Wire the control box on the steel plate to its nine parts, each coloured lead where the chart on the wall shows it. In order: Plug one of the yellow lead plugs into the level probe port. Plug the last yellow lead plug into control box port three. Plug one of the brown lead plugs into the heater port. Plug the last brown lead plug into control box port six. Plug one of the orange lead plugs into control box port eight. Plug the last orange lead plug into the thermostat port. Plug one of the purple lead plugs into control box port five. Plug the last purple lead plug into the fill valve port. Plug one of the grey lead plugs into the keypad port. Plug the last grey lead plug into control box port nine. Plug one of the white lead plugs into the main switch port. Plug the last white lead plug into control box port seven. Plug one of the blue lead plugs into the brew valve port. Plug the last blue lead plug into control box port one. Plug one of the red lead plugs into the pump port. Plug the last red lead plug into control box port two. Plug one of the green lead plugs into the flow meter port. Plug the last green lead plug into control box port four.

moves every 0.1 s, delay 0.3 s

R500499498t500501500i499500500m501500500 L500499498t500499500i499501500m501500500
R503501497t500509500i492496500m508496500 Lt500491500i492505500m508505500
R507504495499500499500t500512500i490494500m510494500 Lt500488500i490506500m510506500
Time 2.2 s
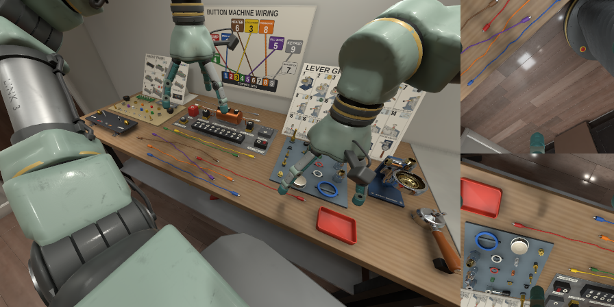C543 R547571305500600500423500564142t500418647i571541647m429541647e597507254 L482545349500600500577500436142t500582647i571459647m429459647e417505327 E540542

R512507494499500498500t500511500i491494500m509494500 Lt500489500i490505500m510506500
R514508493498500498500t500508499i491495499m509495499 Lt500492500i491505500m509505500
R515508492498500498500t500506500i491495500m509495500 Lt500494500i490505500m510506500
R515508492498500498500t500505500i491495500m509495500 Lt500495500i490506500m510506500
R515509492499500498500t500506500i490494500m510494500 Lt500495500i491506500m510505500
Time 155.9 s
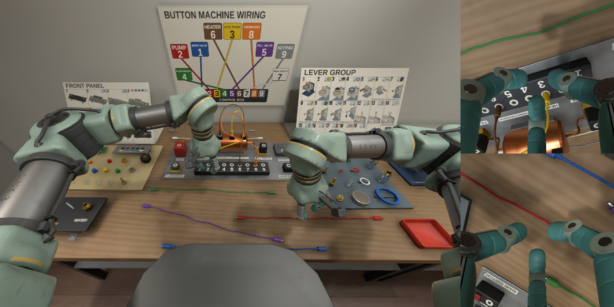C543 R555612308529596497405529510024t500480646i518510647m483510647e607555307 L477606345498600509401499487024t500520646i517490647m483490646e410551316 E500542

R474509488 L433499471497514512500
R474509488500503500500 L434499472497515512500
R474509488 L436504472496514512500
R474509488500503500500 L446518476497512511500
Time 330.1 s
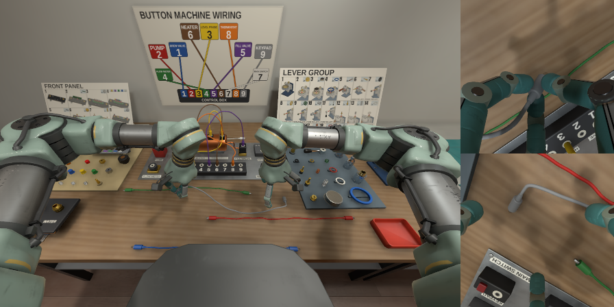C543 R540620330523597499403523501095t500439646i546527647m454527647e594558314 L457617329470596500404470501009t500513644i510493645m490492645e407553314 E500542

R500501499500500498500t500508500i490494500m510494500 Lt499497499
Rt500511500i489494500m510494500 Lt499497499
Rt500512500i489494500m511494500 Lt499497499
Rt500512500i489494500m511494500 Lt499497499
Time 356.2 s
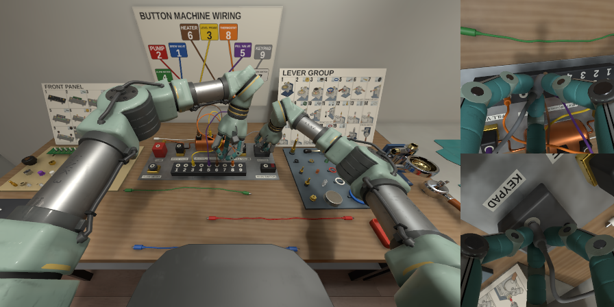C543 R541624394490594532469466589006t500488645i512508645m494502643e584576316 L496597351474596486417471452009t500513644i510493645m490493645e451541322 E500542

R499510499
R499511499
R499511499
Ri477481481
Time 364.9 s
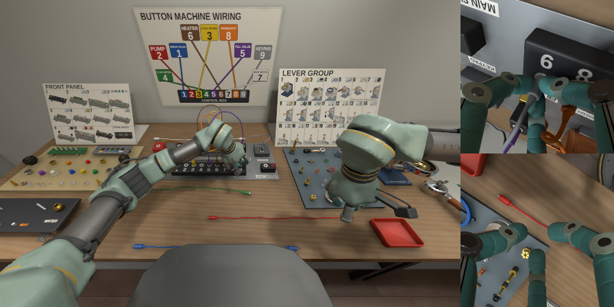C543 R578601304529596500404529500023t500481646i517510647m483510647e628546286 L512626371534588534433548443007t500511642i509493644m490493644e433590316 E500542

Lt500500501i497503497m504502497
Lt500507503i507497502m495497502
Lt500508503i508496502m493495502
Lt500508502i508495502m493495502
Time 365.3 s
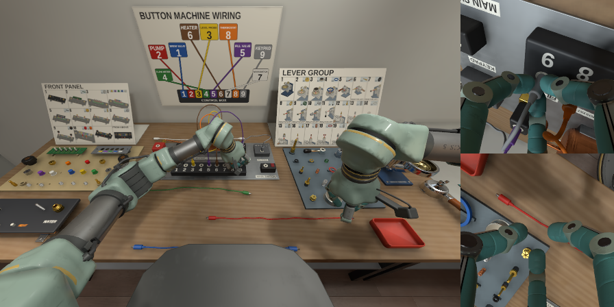C543 R578601303529596499404529500023t500481646i517510647m483510647e628545285 L512626370534588532433547443008t500512644i510494644m489494645e433589316 E500542

L500498499t500504501i504497501m496497501
L499494499i501499500m499500500
L499488499
L497477497
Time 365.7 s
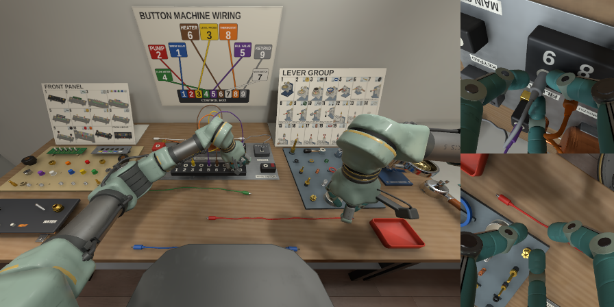C543 R578601303529596500404529501023t500481646i517510647m483510647e628545285 L512625370534588533433547443022t500519646i516491646m484490646e433589316 E500542

L495467495499501501500t500499500
L488465489497505505500
L481467484495510511500
L475473479494514515500
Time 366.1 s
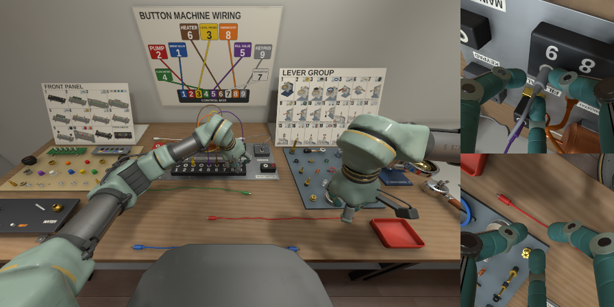C543 R578601303529596499404529500023t500481646i517510647m483510647e628545285 L512622370534588533433547443025t500521647i518490646m482490646e433587316 E500542

L472476476493515517500
L465480471493515516500
L457483466493514515500
L448487462494512514500
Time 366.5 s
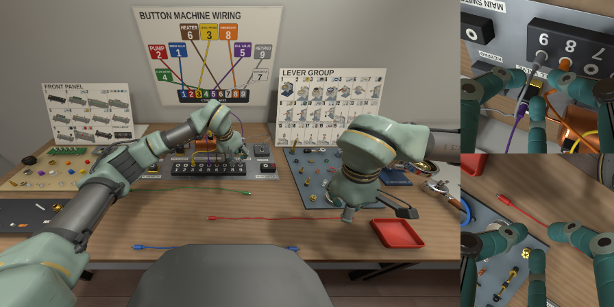C543 R578601303529596500404529500023t500481646i517510647m483510647e628545285 L507612366528592527424539447025t500520647i518490646m482490646e430576319 E500542

L444490459495511513500
L442493458495510512500
L442494457495510511500
L442495457495510511500
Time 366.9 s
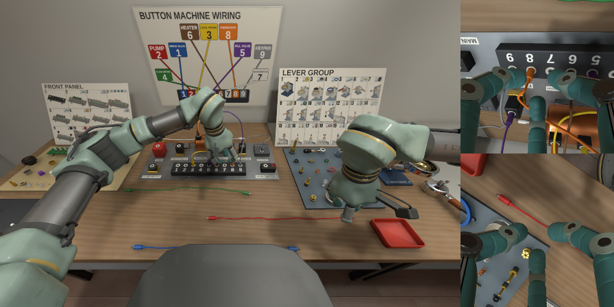C543 R578601303529596499404529500023t500481646i517510647m483510647e628545285 L494606356515597517412521458025t500520647i518490646m482490646e422565319 E500542

L442495456494510511500
L442495457494510511500
L442494457494510512500
L442494457495510512500
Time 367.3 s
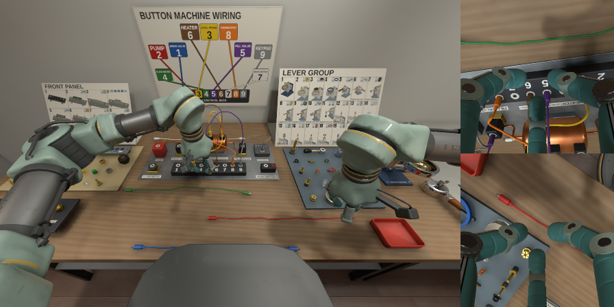C543 R578601303529596500404529500023t500481646i517510647m483510647e628545285 L475605342504599511405507468025t500520647i518490646m482490646e407559315 E500542

L442494457495510512500
L442495457495510511500
L442495457495510511500
L443495457495510511500
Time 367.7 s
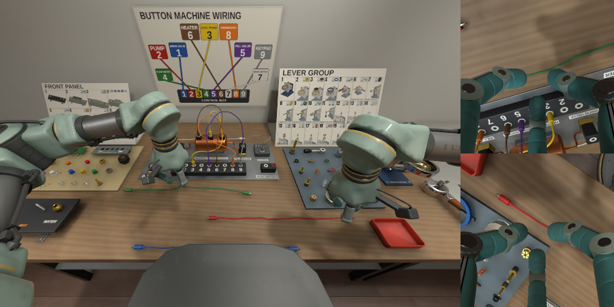C543 R578601303529596499404529500023t500481646i517510647m483510647e628545285 L456603329492600505402493479025t500520647i518490646m482490646e394553307 E500542

L444495458495510511500
L453495464496509510500
L464496472496507508500
L479497483
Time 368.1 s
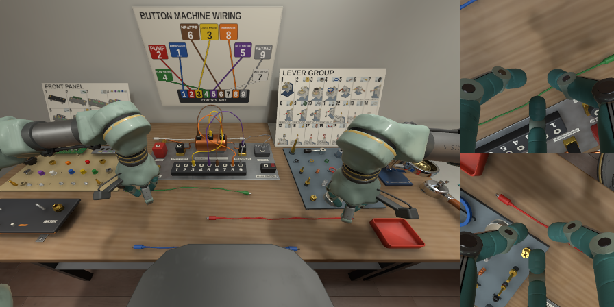C543 R578601303529596499404529500023t500481646i517510647m483510647e629545286 L437602315480598502402481491025t500520647i518490646m482490646e381548296 E500542

hold
hold
hold
hold
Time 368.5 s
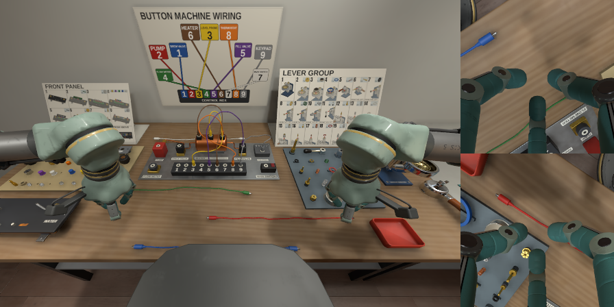C543 R578600304529596500404529500023t500481646i517510647m483510647e629545286 L423601305471596500404471501025t500520647i518490646m482490646e373544285 E500542

hold
hold
hold
hold
L501499499
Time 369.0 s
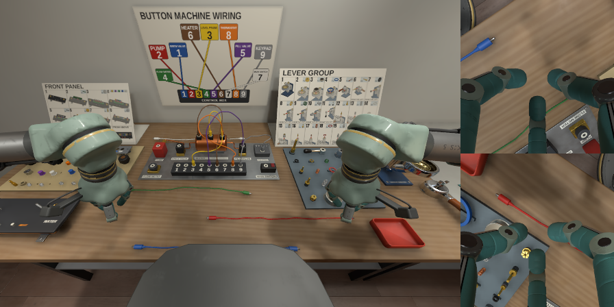C543 R578601303529596500404529500023t500481646i517510647m483510647e629545286 L423601305471596500404471501025t500520647i518490646m482490646e373544285 E500542

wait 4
B500500505
B499500513
B499501524
B498501534
B498502544
B498502553
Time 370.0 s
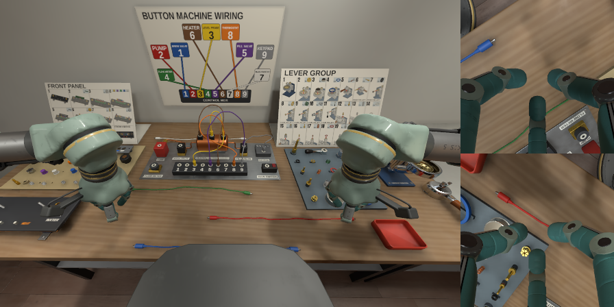C543 R578601303529596499404529500023t500481646i517510647m483510647e628545286 L423601305471596500404471501025t500520647i518490646m482490646e373544285 E500542

B498502561
B497502568
B496502574
B496503580
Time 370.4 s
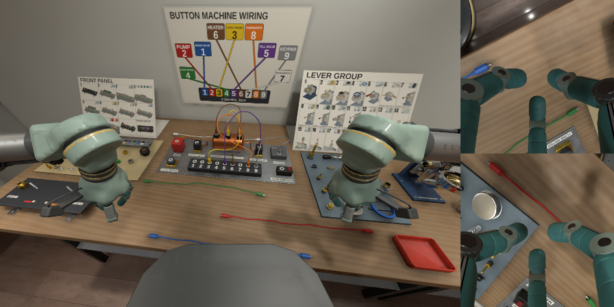C543 R578601303529596500404529500023t500481646i517510647m483510647e628545286 L423600305471596500404471501025t500520647i518490646m482490646e373544285 E500542

B496503584
B496503586
B496503587
B496503588
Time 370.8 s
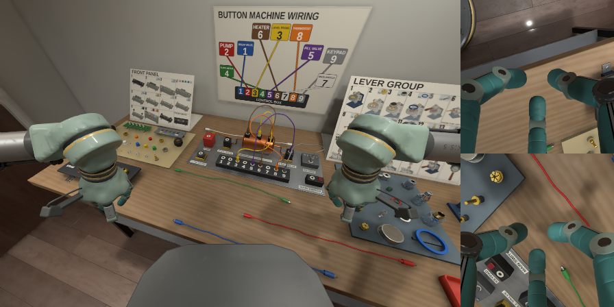C543 R578601303529596499404529500023t500481646i517510647m483510647e628545286 L423601305471596500404471501025t500520647i518490646m482490646e373544285 E500542

B496503587
B496502584
B497502580
B497502576
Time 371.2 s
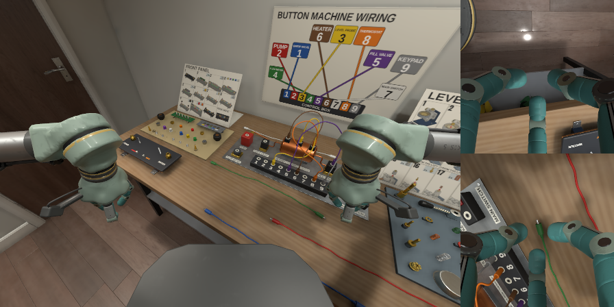C543 R578601303529596499404529500023t500481646i517510647m483510647e629545286 L423601305471596500404471501025t500520647i518490646m482490646e373544285 E500542

R501499499 B497503570
B497503562
B498502554
B498501546
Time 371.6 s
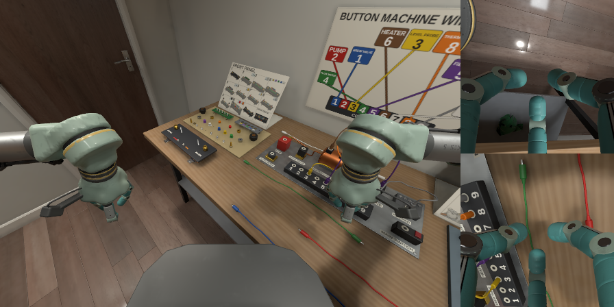C543 R578600303529596499404529500023t500481646i517510647m483510647e629545286 L423601305471596500404471501025t500520647i518490646m482490646e373544285 E500542

B498501537
B498501526
B499501516
B501499507
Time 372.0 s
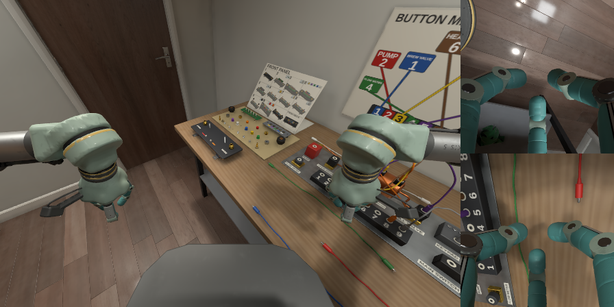C543 R578600303529596499404529500023t500481646i517510647m483510647e629545286 L423601305471596500404471501025t500520647i518490646m482490646e373544285 E500542

B505492501
B510485499
B511483499
hold
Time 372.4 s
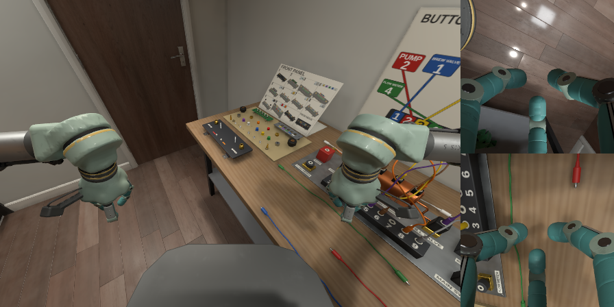C543 R578600304529596500404529500023t500481646i517510647m483510647e629545286 L423601305471596500404471501025t500520647i518490646m482490646e373544286 E500542

hold
hold
R493495495501500499500
hold
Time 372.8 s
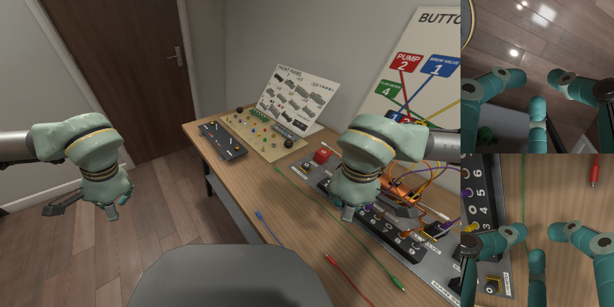C543 R578601303528596499404528500023t500481647i517510647m483510647e627545284 L423600305470595499405470501025t500520647i518490646m482490646e372544285 E500542

hold
hold
hold
hold
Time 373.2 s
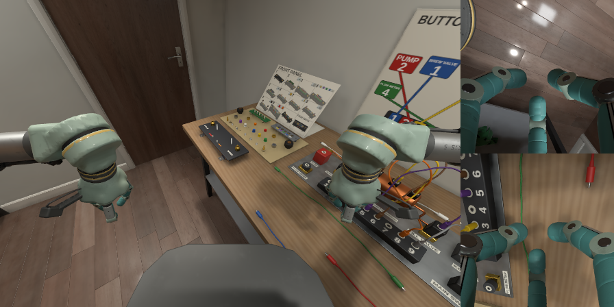C543 R578600304529596500404529501023t500481646i517510647m483510647e630545286 L423601305471596500404471501025t500520647i518490646m482490646e374544286 E500542

hold
hold
hold
hold
